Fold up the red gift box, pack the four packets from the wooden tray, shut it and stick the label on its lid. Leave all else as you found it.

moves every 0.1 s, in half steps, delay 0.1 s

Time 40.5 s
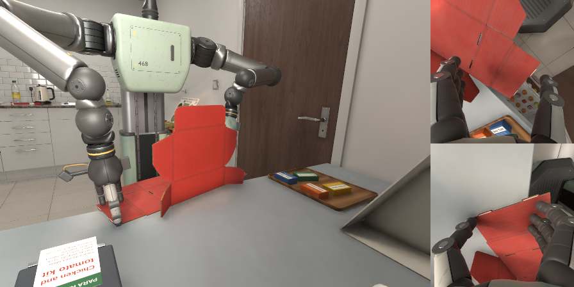C513 R435577392509599509450497586090t500446645i523561644m500554646r477553647e368462392 L505562479483596478537527589126t500576645i523426646m500426646r477426647e566481550

L421538507507536497500e486544415
L444540504505526496500e489528433
L469544500501514498500e488524469
L492546498
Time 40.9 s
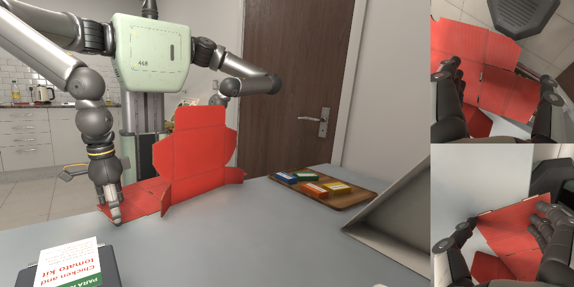C513 R435577392509599509450497586090t500446645i523561644m500554646r477553647e369462392 L490572481481597486558522578126t500576645i523426646m500426646r477426647e563492531

L507534492
L514518485
R494528506495506492500 L518508481500502500500
R494528506495510492500 L521502477500506500500
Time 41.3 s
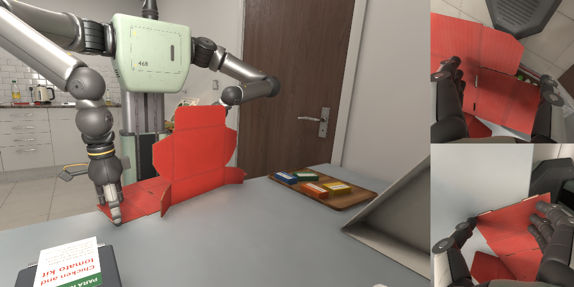C513 R435577392509599509451497587090t500446645i523561644m500554646r477553647e368462392 L492577478481597487559522578126t500576645i523426646m500426646r477426647e562494533

R496528507497512493500 L523498477500510500500
R496528507497512493500 L524498475500510500500
R498526508495512492500 L524500475500508500500
R498528508495512492500 L524500475500508500500
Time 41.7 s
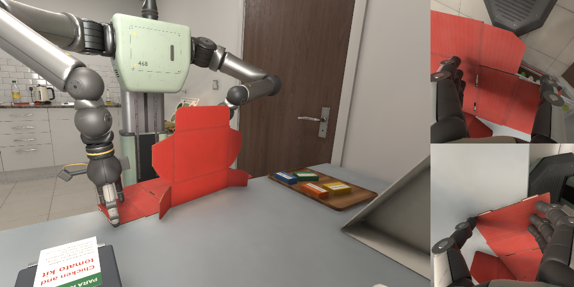C513 R435577392510599508457497590090t500446645i523560644m500554646r477553647e367463392 L498577473480597488564522573126t500576645i523426646m500426646r477426647e563492532

R498528508495512492500 L523498477500510500500
R499528509494512494500 L523498477500510500500
R499528509494512494500 L525500478500510500500t500499500
R499526509495512492500 L525500478500510500500
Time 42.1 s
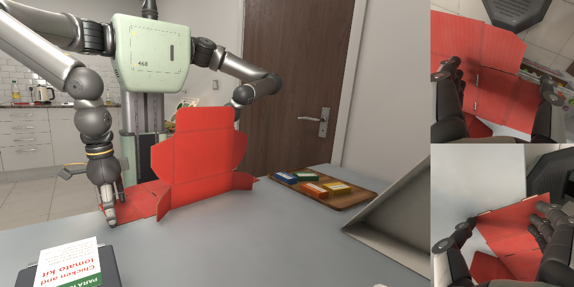C513 R435577392509599507463497593090t500445644i523560644m500553646r477553647e367463392 L503577468479597490569522569126t500576645i523426646m500426646r477426647e563490530

R501526510495512492500 L526500476500510500500
R501528510495512492500 L524500475500508500500
R501528510495512492500 L525500478500508500500
R501526510495512492500 L525500478500510500500
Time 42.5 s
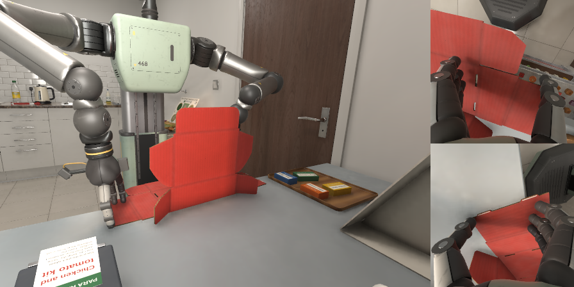C513 R434577391510599507470497595090t500445644i523560644m500553646r477553647e366463392 L509577463478597491574523564126t500575645i523426646m500426646r477426647e563490528

R503526511494512494500 L525500478500510500500t500501499
R503528511494512494500 L522496478500508500500
L513484489499506497500
L501470503e507480497
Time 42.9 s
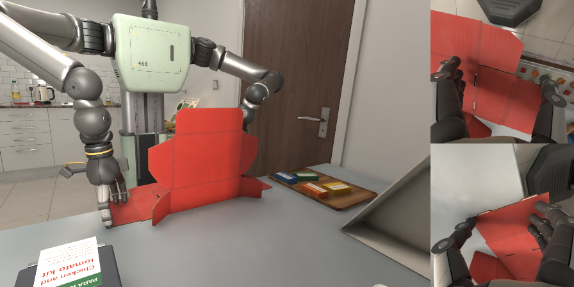C513 R435577391510599506475496597091t500445644i523560644m500554646r477553647e366464392 L513576459478597492577523559126t500575645i523426646m500426646r477426647e563489526

L494460510500500500500
L493460512e510474503
L496476507t500500501e507480500
hold
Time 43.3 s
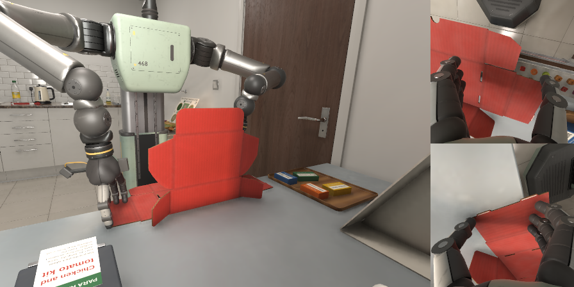C513 R435577392510599506475496597091t500445644i523560644m500553646r477553647e366464392 L512568461478597492578522559126t500576644i523426646m500426646r477426647e565483527

hold
hold
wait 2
L499498502
hold
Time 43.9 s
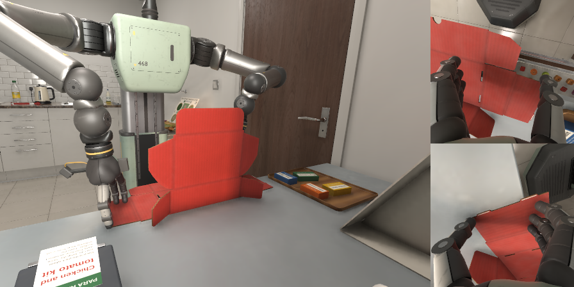C513 R435577392510599506475496597091t500445644i523560644m500554646r477553647e366464392 L512568461478597492578522559126t500576645i523426646m500426646r477426647e565483526

L502498501
hold
hold
hold
R501504514494500494500t500499501i500497503m500502501r500502500 L493500461492504486500e493496456
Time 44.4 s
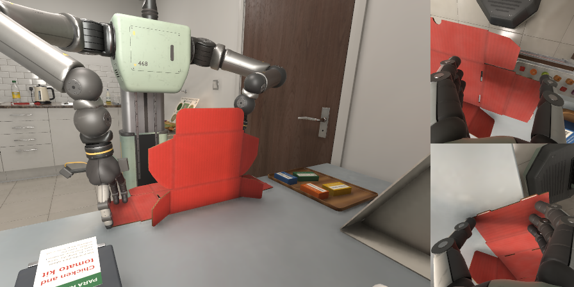C513 R435577392510599506475496597091t500445644i523560644m500554646r477553647e366464392 L512568461478597492578522559126t500576645i523426646m500426646r477426647e566483527

R500482519497494498500t500495502i500503503m500505501r500509501 L485500424484506472500e486492415
R505466515500478504500t500484501i500509502m500516501r500515501 L481498407480508467500e476486395
R509456508504464512500t500483500i500512501m500518500r500517500 L481498414482508468500e470486398
R514458504508458519500 L483502423482508471500e466494410
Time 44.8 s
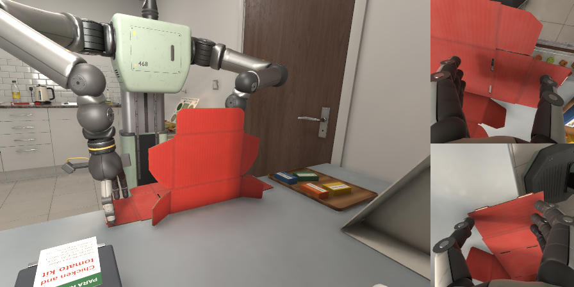C513 R435574394508599507468496595103t500439646i523562647m500560647r477561648e367461392 L510568448493598484583515554126t500576645i523426646m500426646r477426647e563481513

R516468496509456520500i500508499r500507499 L483510431485506475500e463504422
R516480481510454511500t500496499 L485518442490502485500
R512492468509454501500 L485524451
R510502457509454496500 L486530461
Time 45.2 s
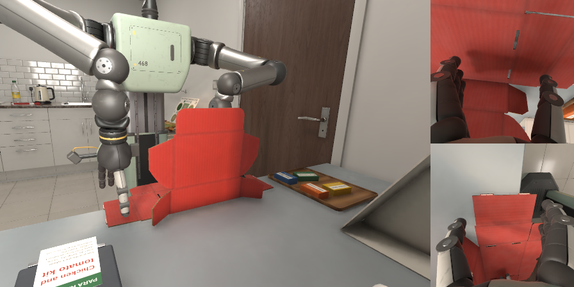C513 R438567392493599514440484578126t500427645i523573647m500574647r477574647e381455391 L507570432509596474587505550126t500576645i523426646m500426646r477426647e555481495

R509508450509454496500 L485534470
R509512445509454496500 L493534484
R510512448510456494500e552516503 L498532496
R507508469507474497500e534518502 L501530503
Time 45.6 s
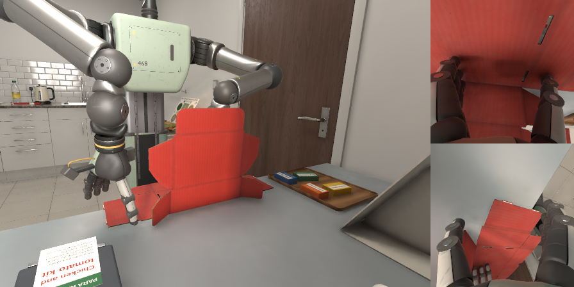C513 R440569380490598519414482548126t500425644i523574647m500574647r477574647e392456391 L504576425509596474587505550126t500579644i523425646m500426646r477426647e550485490

Re514512499 Lt500496501i500502501
Lt500495502
Lt500494502
Lt500493503
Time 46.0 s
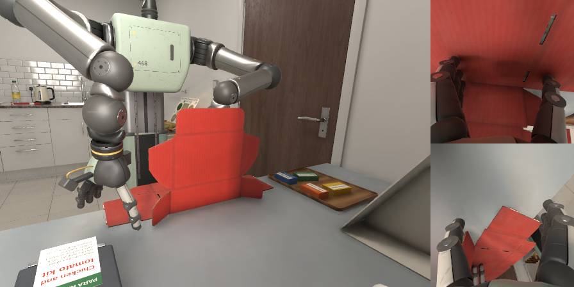C513 R440570377489597521411482541126t500425644i523574647m500574647r477574647e394458392 L504576424509596474587505550126t500580643i523425646m500426646r477426647e550485490

Lt500492503i500503502
R511500497503484499500 Lt500491503
R526504492507460500500 Lt500491504
R538506488511444502500e589516518 Lt500490504i500504502
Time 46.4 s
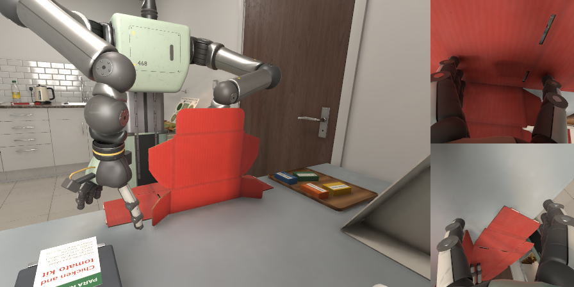C513 R443570377487597521406481528126t500425644i523574647m500574647r477574647e399458393 L505576425509596474586505550126t500579643i523424646m500426646r477426647e550485490

R541506490513438501500e596522527
R530506497512444500500e575516526 Lt500489505i500505502
R503508507509458501500e538506514 Lt500488505
R475508522506472501500 Lt500488505i500506502
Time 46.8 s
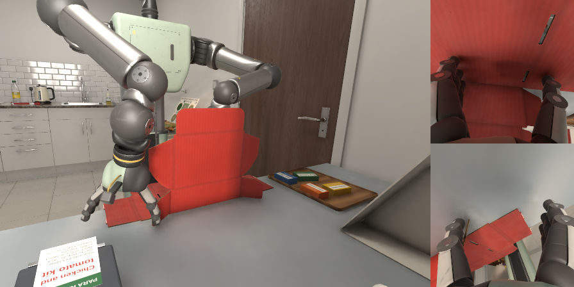C513 R448571376478595522402480490126t500425644i523574647m500574647r477574647e413461397 L505576425509596475586505550126t500579643i523424646m500426646r477426647e550485490

R452506541 Lt500487505
R451504559496498495500e410486472 L499530502497502501500i500507502
R464504576487500487500e389496471 Lt500486505i500508503
R489502582476504481500t500500501e397500485 Lt500486506
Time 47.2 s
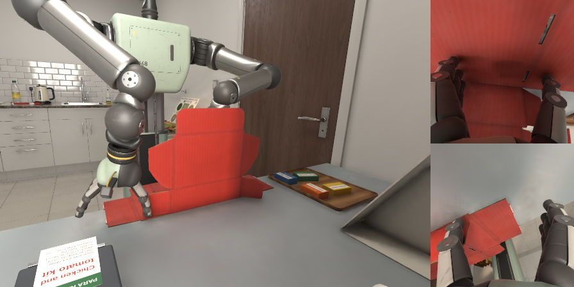C513 R439573389480596518403483482126t500424644i523574647m500574647r477574647e396458392 L505576425510596474586505550126t500579643i523424645m500426646r477426647e550485490

R512504582470508475500e426502491 Lt500485506i500509504
R537504578469512477500 Lt500484506
R558504570473516486500 Li500509504
R570506554479524497500 Lt500483506i500510504
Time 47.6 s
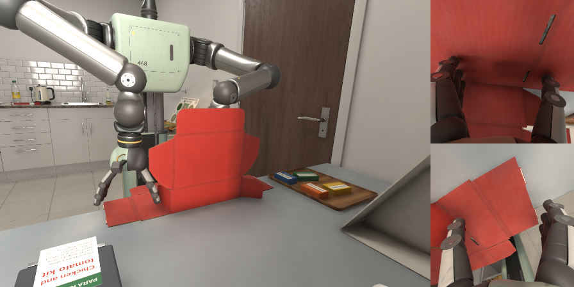C513 R445573404495600497400495494126t500425646i523574647m500574647r477574647e391460391 L505576425510596474586505550126t500579644i523424646m500426646r477426647e550485490

R575510538483536501500
R570508519489540503500 L501530503t500482506i500511504
R562506505497540501500t500498499
R544502496500530500500 Lt500481506i500512504
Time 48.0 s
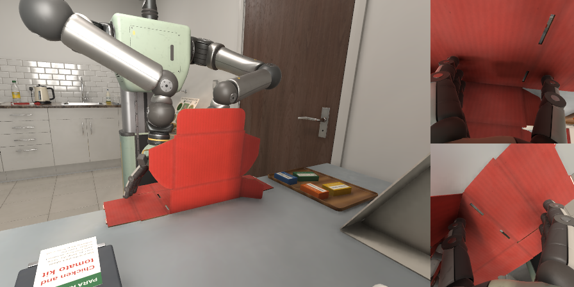C513 R460575410492599490403494522126t500426646i523574647m500574647r477574647e408464395 L505576425510596474586504550126t500578644i523423645m500426646r477426647e550485490

Rt500498498
R506500494t500495497 Lt500481507i500513505
Rt500493497 Lt500480507i500514505
R484500495501490498500t500492497 Li500515505
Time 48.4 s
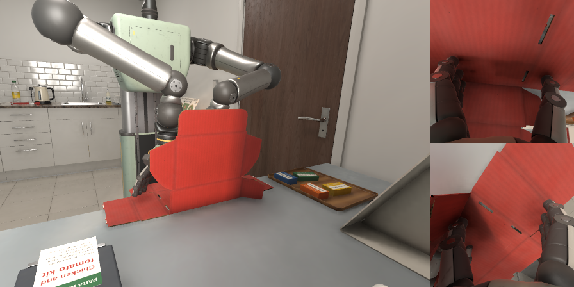C513 R462575410491599491404494527126t500429646i523574647m500574647r477574647e410465396 L505576424510596474586504550126t500578644i523423645m500426646r477426647e550485490

R452498495501470498500t500491496 Lt500479507
R426496488505458499500t500493497 Li500516506
R415492475513458498500t500496498e406472479 Lt500478507i500517506
R418492454521464501500t500499500
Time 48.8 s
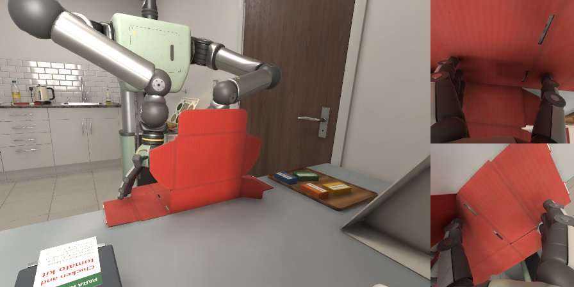C513 R449574407495600493400495501126t500420643i523574647m500574647r477574647e395461392 L505576425510596475586504550126t500577644i523423645m500426646r477426647e550485489

R427492435526474506500t500503502 Li500518506
R449494441524484507500t500504502 Lt500477507i500519506
R478496471
Li500520507
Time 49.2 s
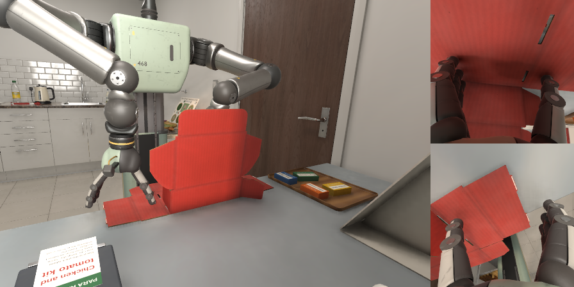C513 R438572397492599507401493487126t500423645i523574647m500574647r477574647e384458391 L505576424510596475586504550126t500578644i523423645m500426646r477426647e550485490

R502500501t500501500 Lt500476507
Li500521507
Li500522507
R501502498 Lt500475507
R502504497 Li500523507
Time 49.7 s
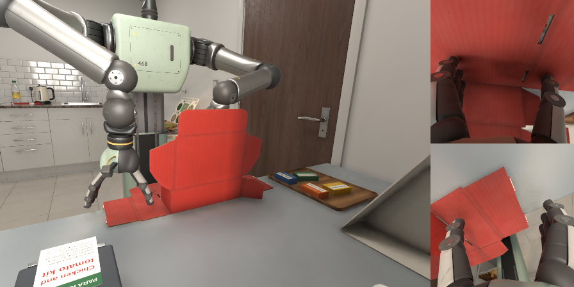C513 R438572397492599507401493487126t500424645i523574647m500574647r477574647e384458391 L505576425510596475586504550126t500577644i523423646m500426646r477426647e550485490

Li500524507
Lt500474507
Li500525507
hold
R498498496501504498500t500502500i500498500m500498500r500498500 Lt500473507i500526507
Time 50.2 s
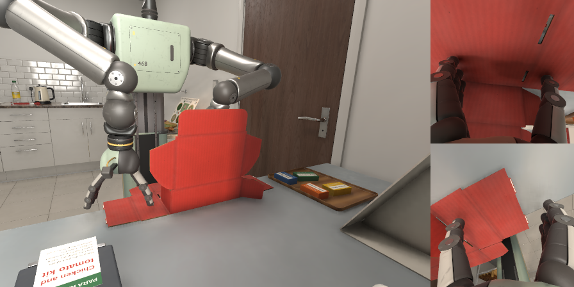C513 R438573397492599507401493487126t500424645i523574647m500574647r477574647e384458391 L505576425510596474586504550126t500577644i523423646m500426646r477426647e550485490

R493488484507532481500t500506500i500495500m500495500r500494500
R492476470515562460500t500509500i500491500m500492500r500491500 Li500527507
R497462459527574455500t500511500i500490500m500490500r500490500 Lt500472507
R509450454538574460500t500510500i500489500m500490500r500490500 Li500528507
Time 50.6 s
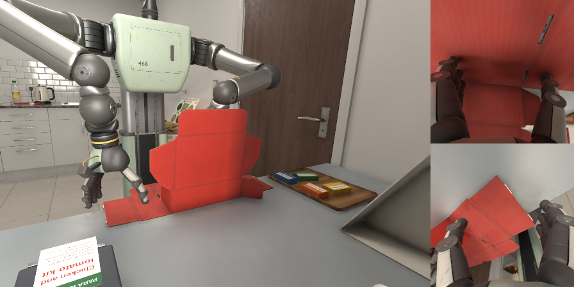C513 R437569393513598513402511517119t500431645i523567647m500567647r477567647e369459392 L505576424510596475586504550126t500577644i523423646m500426646r477426647e550485489

R530438450547570465500t500509500i500489500m500490500r500489500 Li500528506
R543432451553566469500t500507500i500496500m500497500r500496500 Li500528506
R555432463554558472500t500506500i500496500m500497500r500496500e479514508
R562438481547548477500i500498500m500497500r500497500 Li500528507
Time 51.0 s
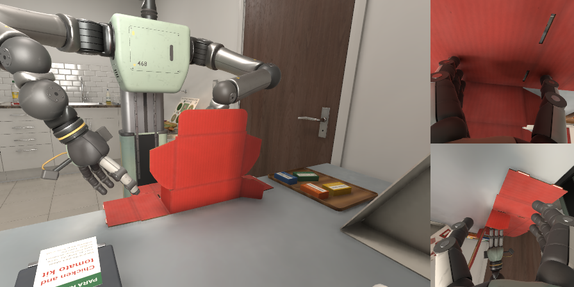C513 R447553382552580532433514572099t500441645i523557647m500558647r477557647e351464396 L505576424510596474586504550126t500576645i523424645m500426646r477426647e550485490

R575444503538534483500t500500499 Lt500473507i500529507
R582452523529522487500t500501500
R568462545519514492500i500498500m500500499 Lt500472507
R542472558512508496500t500509501i500494500m500496500r500495500 Li500529508
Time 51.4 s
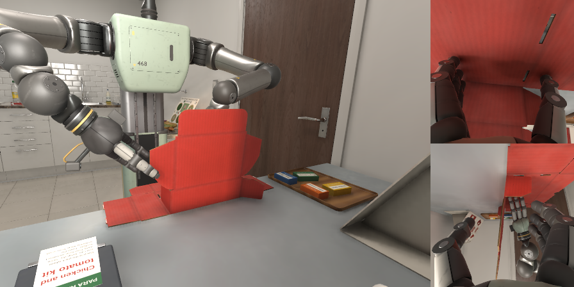C513 R462542387565566537449502586095t500443645i523555647m500555647r477554647e352467396 L505576424510596475586504550126t500576645i523425646m500426646r477426647e550485489

R512484561507504497500t500501500i500499500m500499500r500500499 Li500530508
R490494559t500506500i500497500m500497500r500497500
R478496557t500497499i500503500m500501500r500502500
R474498543t500498499r500502500 Li500531507
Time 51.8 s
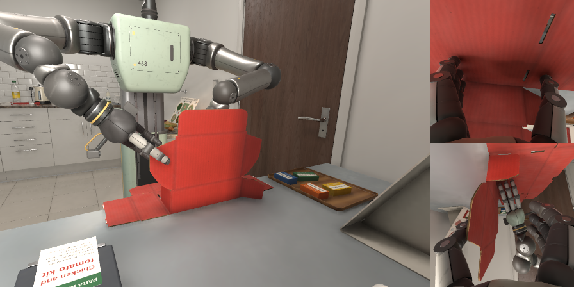C513 R461539399567564538451500587088t500447645i523552647m500553647r477552647e346468399 L505576424510596474587504550126t500576645i523425646m500426646r477426647e550485490

R473504498
R468512453496498502500
R453522446483494506500
R440532464471490510500e478480510 Li500532507
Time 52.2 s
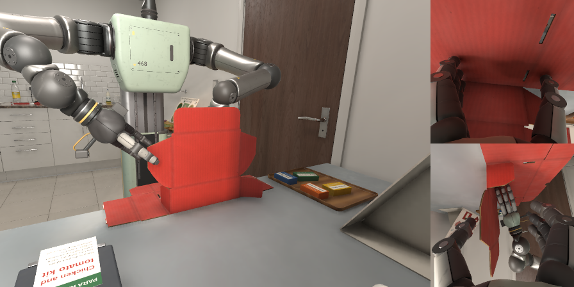C513 R453542394565567535449504586092t500444645i523554647m500554647r477554647e342467401 L505576424510596474587504550126t500576645i523425646m500426646r477426647e550485490

R431536475465488512500e470480515
R430536484464486513500e470482515
R438542521463476520500e479488511
R450546564461466526500
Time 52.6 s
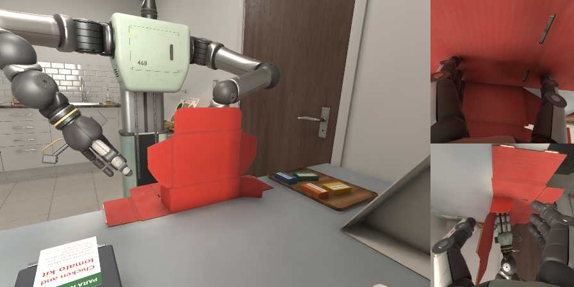C513 R438551392554581522437521575092t500444645i523554647m500554647r477554647e336463404 L504576424510596474587505550126t500576645i523425646m500426646r477426647e550485490

R455548583461462530500 Lt500471508i500532507
R455550587461460530500
R458550587461460530500
R463550585463460527500
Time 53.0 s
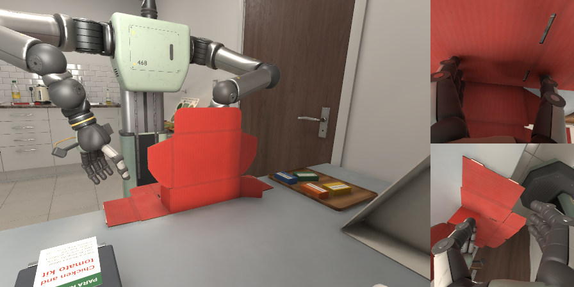C513 R427562411530595508414523546092t500444645i523554647m500554647r477554647e338464403 L504576424510596474587504550126t500576645i523425646m500426646r477426647e550485490

R476550588465466512500e529528487 Lt500472507i500533507
R487548588472472493500e496536507
R498542581481480477500e454542533
R507534567491488469500e424544557 L501532505
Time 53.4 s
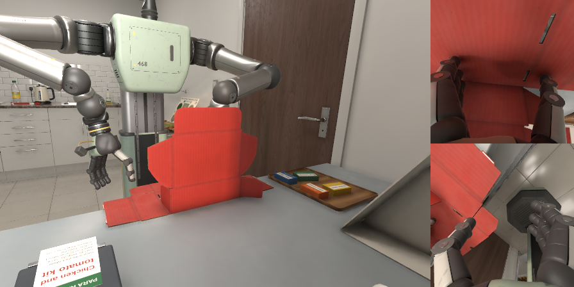C513 R424572429532595494408533521092t500444645i523554647m500554647r477554647e337472404 L504576424510596474587504550126t500575645i523426646m500426646r477426647e550485489

R510534562494490464500e414544570 Lt500473507
R512534554493490461500e428544569
R515536549491490460500e455548557
R519538546491490460500
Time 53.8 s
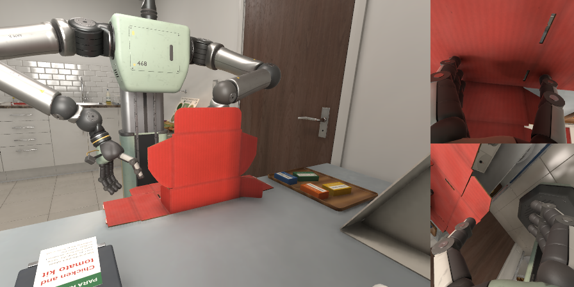C513 R427579442556582494418557512092t500444645i523554647m500554647r477554647e324482417 L504576424510596474587505550126t500575645i523426646m500426646r477426647e550485490

R525552543491490460500 Lt500474507
R536568540494490459500
R547580530496488460500
R554586518497488466500 Li500533508
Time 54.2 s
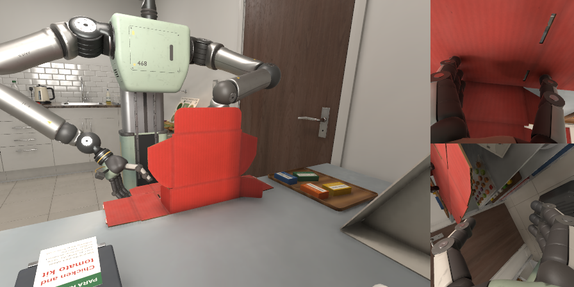C513 R434592451578563496437578504092t500444645i523554647m500554647r477554647e330499421 L504576424510596474587505550126t500575645i523426646m500426646r477426647e550485490

R567568493498492476500 Lt500475507
R578534467498496487500
R562512467 Li500533507
R528504484
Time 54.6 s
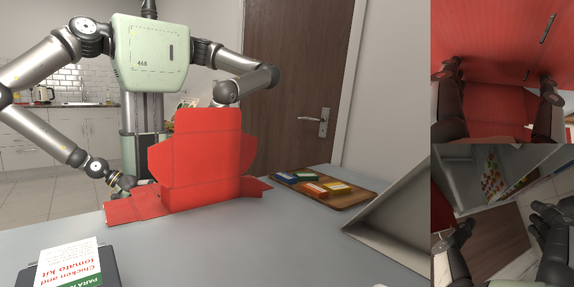C513 R449602447585553499447585500092t500444645i523554647m500554647r477554647e342510420 L504576424509596474587505550126t500576645i523426647m500426646r477426647e550485490

hold
Li500533506
Lt500475507
hold
R501490498 Lt500476507
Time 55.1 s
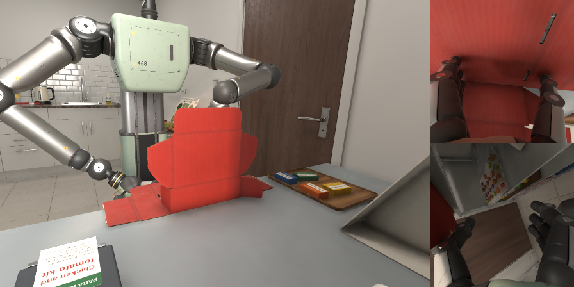C513 R449602447585553499447585500092t500444645i523554647m500554647r477554647e342510420 L504576424509596474587505550126t500576645i523426647m500426646r477426647e550485490

R501460498 Li500532506
R502434497504502505500e479458480 Lt500476506
R504420498514512523500e480446472
R507420497522520537500t500498500e486444468
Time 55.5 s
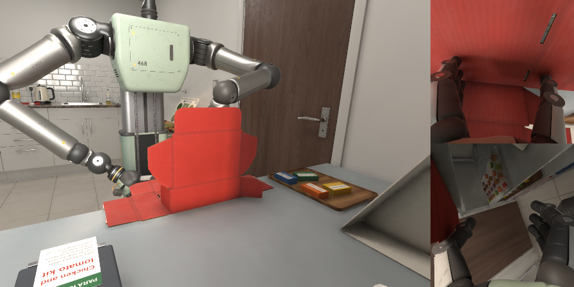C513 R448593447582557499443582503090t500446645i523554647m500554647r477554647e338502417 L504576424509596474587505550126t500576645i523427647m500426646r477426647e550485490

R511428493525522540500e505448464
R513436489524522542500t500496500
R516446484521522538500 Li500531506
R520454479521520536500t500495500
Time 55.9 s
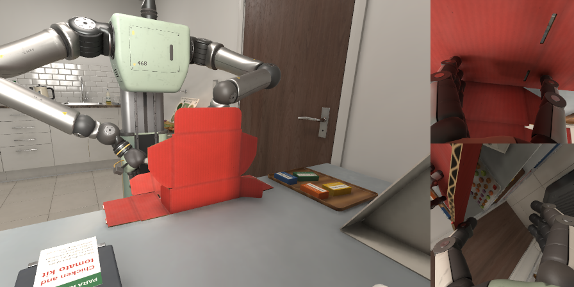C513 R449579447562578499425560526090t500446645i523554647m500554647r477554647e343493408 L504576424509596474587505550126t500576645i523427647m500426646r477426647e550485490

R519460476519518535500t500495499
R522466471520518537500
R528468465522522541500
R534474459523524547500t500495499e640448457 Lt500475507
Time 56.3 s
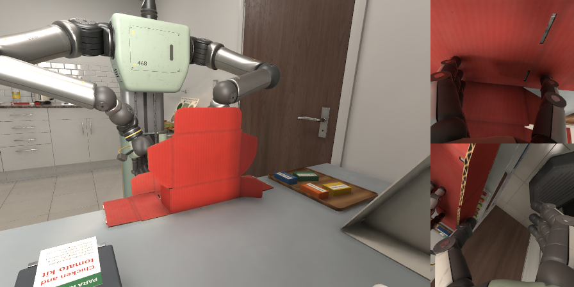C513 R452571443541591505417535544091t500446645i523554647m500554647r477554647e365485397 L504576424509596474587505550126t500576645i523426647m500426646r477426647e550485490

R537480457526526550500
R537488457522526548500t500494499 Li500531506
R531498463516520533500t500493499
R523508469509512517500
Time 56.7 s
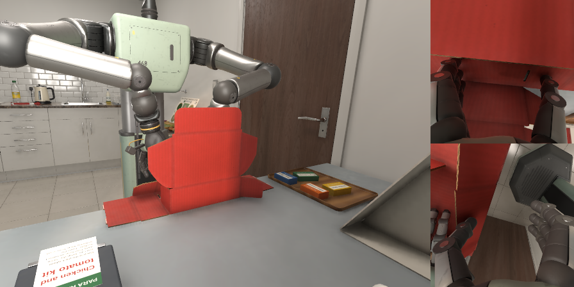C513 R458568435512598517420499560090t500447645i523554647m500554647r477554647e387478393 L504576424509596474587505550126t500576645i523426647m500426646r477426647e550485489

R511520478502506508500t500490499
R505528484t500487499
R501528487t500484499 Lt500476507
Rt500481499
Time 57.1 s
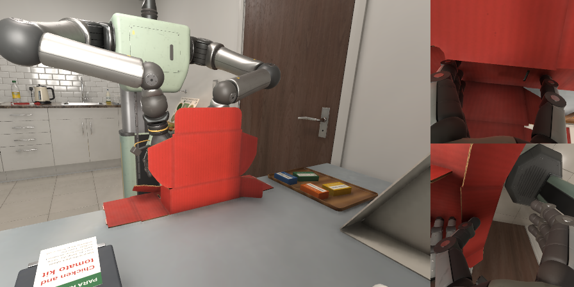C513 R460569433509598518422496562084t500452644i523554647m500554647r477554647e389478394 L504576424510596473586505550126t500576645i523426647m500426646r477426647e550485490

Rt500480499
R496518495502502504500t500479499 Li500530507
R483508513498496496500t500477498
R473504530491490483500t500477498
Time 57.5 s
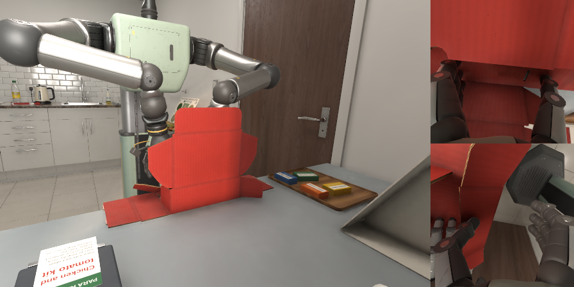C513 R460569434511598517421498562086t500450645i523554647m500554647r477554647e388478394 L504576424510596473586505550126t500576645i523426647m500426646r477426647e550485490

R470510535485484470500t500482497
R468520539479480464500t500490498
R462532552482482468500t500497499
R463536555487486476500t500502500
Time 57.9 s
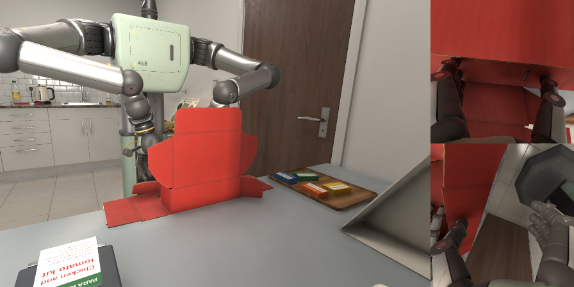C513 R453572442532595507417525549107t500429643i523554647m500554647r477554647e368486397 L504576424510596474586505550126t500576645i523426647m500426646r477426647e550485490

R479522532494494487500t500508501 Lt500477507
Rt500512502
R502500501t500512502
R502500501500500500500t500509501 Li500529506
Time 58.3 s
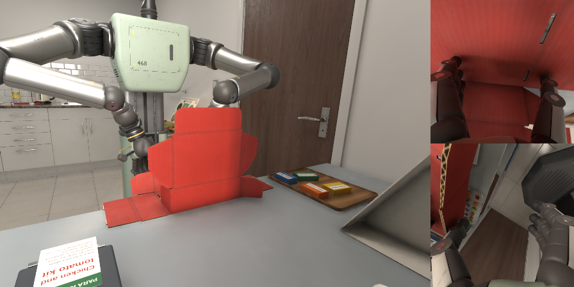C513 R449575448540592504417534545099t500437644i523554647m500554647r477554647e361490399 L504576424509596474586505550126t500576645i523427647m500426646r477426647e550485490

hold
hold
Lt500477507
hold
Li500528506
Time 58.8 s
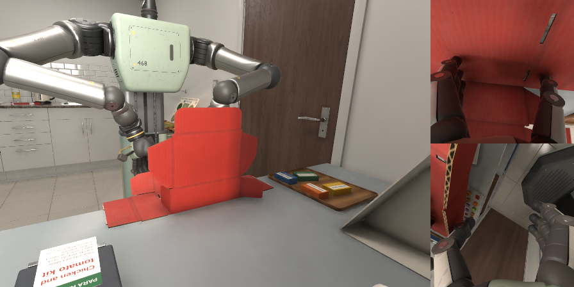C513 R448575448540592504417534545093t500444645i523554647m500554647r477554647e361490399 L504576424509596474586505550126t500576645i523427647m500426646r477426647e550485490

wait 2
R492496498495494509500t500497500i500503500m500504500r500504500e526488488 L502528508
R481494493491488515500t500493500i500507500m500507500r500507500e545478483 L502518508t500478506
R477492491489488519500t500490500i500510500m500510500r500510500e552478482 L500484516502496501500i500527506
R474492494489488522500i500512500m500511500r500511500 L495446527505490503500i500526506e511458493
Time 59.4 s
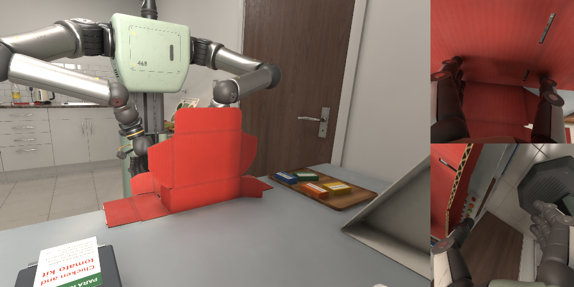C513 R445575446531595501412528537104t500439645i523560647m500560647r477560647e368486397 L504574425509596475586505551121t500565649i523440651m500426646r477426647e550484490

R473492495488488521500t500489500i500509500m500512499r500509500 L485420540509476508500t500499501i500509502e508424479
R472490497488488521500t500491501i500510500m500510500r500507501 L475416553514462511500t500514496i500483497e501404470
R472492497488488521500r500506500e567472489 L470434550514450511500t500517495i500476495e493406465
R474494494489488519500m500503500r500505500e573458490 L470456538513444510500t500514495i500478494e482418468
